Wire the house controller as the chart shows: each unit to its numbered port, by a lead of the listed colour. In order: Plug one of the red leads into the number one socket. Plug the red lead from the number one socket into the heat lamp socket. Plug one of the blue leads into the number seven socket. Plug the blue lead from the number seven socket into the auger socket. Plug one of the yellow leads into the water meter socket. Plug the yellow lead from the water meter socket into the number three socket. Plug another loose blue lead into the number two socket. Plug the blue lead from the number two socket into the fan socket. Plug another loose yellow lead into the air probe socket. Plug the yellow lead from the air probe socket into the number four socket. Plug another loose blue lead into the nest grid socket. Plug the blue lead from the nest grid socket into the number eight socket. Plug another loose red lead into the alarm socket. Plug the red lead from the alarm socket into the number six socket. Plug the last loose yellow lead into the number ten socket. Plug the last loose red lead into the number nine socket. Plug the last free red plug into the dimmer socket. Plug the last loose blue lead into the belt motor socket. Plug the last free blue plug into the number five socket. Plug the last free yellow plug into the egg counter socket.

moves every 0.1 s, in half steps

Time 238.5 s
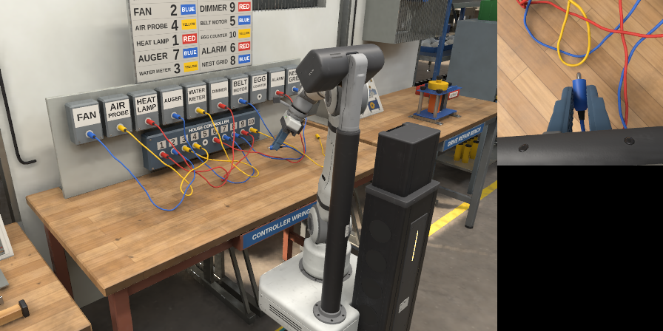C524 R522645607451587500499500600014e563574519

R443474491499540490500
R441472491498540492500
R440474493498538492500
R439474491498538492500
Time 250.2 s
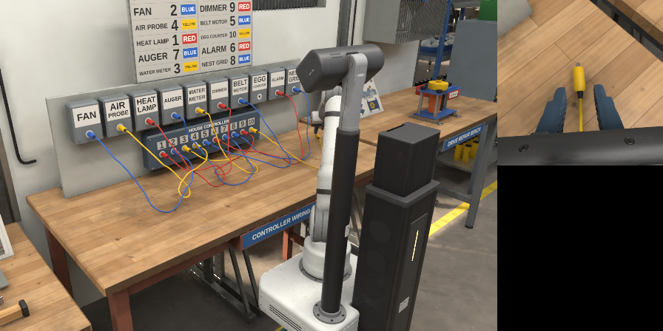C524 R577662696495577563600500507030e568583572

R498532528
R497526522
R499520516
R499516514
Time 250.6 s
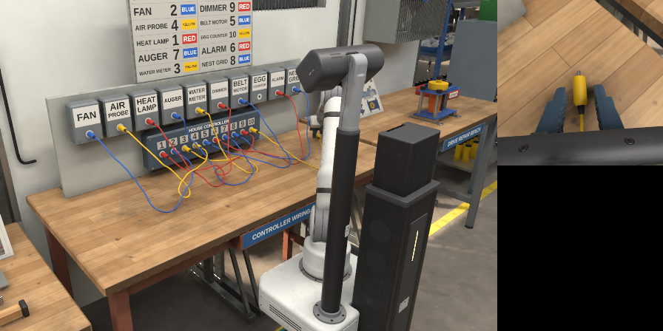C524 R577668700495577563600500508030e568586578

hold
hold
hold
R500500500500500500470
hold
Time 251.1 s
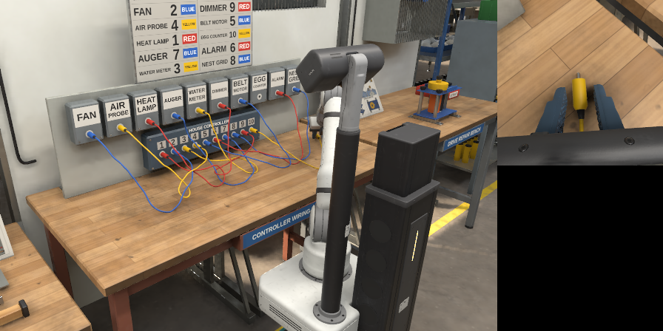C524 R577669701495577563600500508029e569587579

hold
hold
hold
hold
R502498498
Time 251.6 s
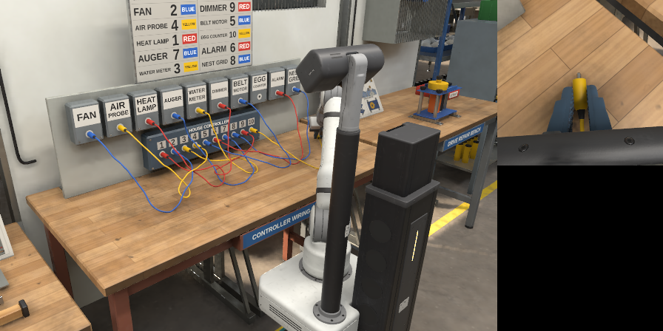C524 R577669701495577563600500508014e569587579

R503482482
R504462462
R507438444
R513426437500498500500
